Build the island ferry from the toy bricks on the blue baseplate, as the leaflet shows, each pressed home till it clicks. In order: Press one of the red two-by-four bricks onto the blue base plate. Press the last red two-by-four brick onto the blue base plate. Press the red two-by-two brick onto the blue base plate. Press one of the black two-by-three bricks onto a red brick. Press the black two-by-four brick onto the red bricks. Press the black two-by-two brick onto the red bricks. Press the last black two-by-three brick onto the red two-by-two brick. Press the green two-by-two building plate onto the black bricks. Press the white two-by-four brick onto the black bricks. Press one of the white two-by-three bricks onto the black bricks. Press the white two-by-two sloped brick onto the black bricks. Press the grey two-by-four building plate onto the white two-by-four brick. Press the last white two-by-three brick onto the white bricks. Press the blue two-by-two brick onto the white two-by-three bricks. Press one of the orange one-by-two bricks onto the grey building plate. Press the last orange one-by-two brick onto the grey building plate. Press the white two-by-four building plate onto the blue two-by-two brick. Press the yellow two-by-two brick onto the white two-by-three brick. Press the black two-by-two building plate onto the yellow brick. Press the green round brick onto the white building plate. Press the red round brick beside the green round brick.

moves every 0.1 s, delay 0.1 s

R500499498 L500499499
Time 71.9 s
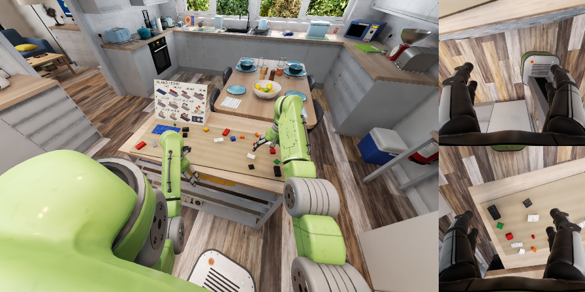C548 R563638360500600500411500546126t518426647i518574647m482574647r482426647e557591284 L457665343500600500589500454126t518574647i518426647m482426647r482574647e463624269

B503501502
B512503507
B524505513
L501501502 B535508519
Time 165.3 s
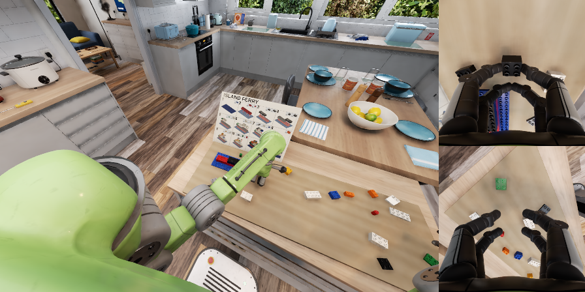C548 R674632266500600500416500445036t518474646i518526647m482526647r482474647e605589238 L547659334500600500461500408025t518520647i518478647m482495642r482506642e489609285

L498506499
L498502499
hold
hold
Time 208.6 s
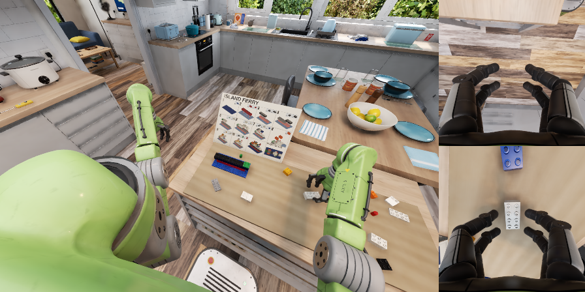C548 R609656318501600500501500400044t519470647i518530646m482530647r482470647e571607251 L428635372500600500458500409043t518530646i518471646m482470646r482530647e450596303

hold
R500501498
R500504498
R500508498
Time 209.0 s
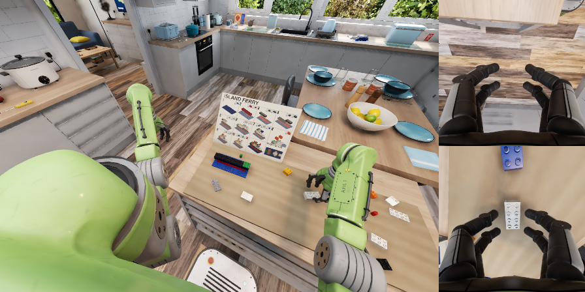C548 R609656317500600500501500400044t519470647i518530646m482530647r482470647e571607251 L428635372500600500458500409043t518530646i518471646m482470646r482530647e450596303

R500510498
R500511498500500501500e500503499
R500511498e500503499
R501509498e500503499
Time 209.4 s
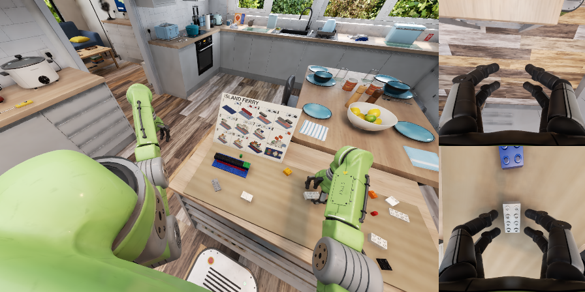C548 R608660317500600500501500400044t519470647i518530646m482530647r482470647e571609251 L428635373500600500458500409043t518530646i518471646m482470646r482530647e450596303

R500508498
R500504499
R500502499
hold
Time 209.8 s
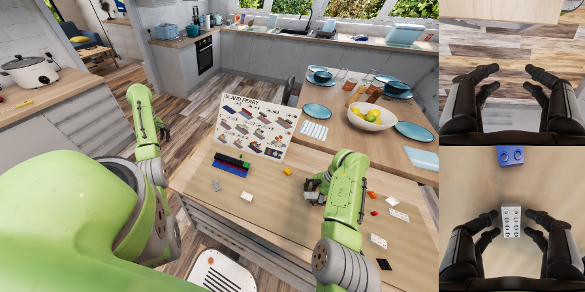C548 R608663317500600500501500400044t519470647i518530646m482530647r482470647e571610250 L428635373500600500458500409043t518530646i518471646m482470646r482530647e450596303

Rt500503500i500497500m500496500r500503500
Rt500508500i500492500m500491500r500509500
Rt500512500i500488500m500487500r500512500
Rt500511500i500488500m500489500r500511500
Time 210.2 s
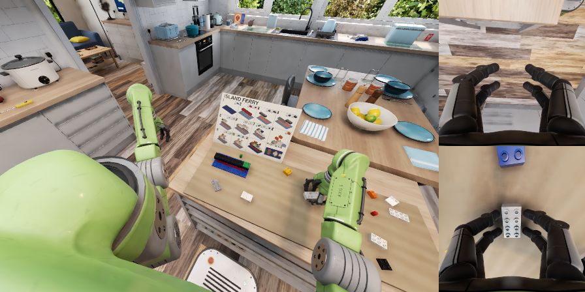C548 R608663317500600500501500400030t519478647i518523647m482523647r482477647e571610250 L428635373500600500458500409043t518530646i518471646m482470646r482530647e450596303

Rt500506498i500491498m500489497r500510497
Rt500516493i500476490m500475489r500524489
Rt500525487i500465480m500463479r500536480
Ri500466482m500465481r500535481
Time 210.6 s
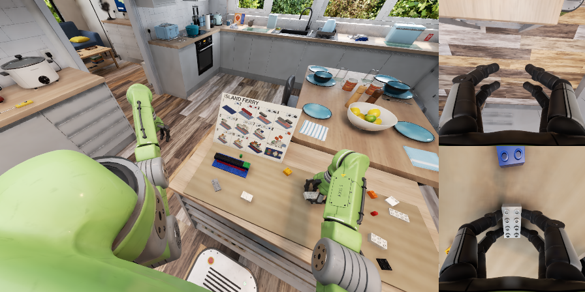C548 R608663317500600500501500400026t519479646i518521647m482521647r482479647e571610250 L428635373500600500458500409043t518530646i518471646m482470646r482530647e450596303

Rt500525488i500464481m500463480r500537480
Rt500526487m500463479
Ri500464480
Rr500537479
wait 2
R500497499
R498493500
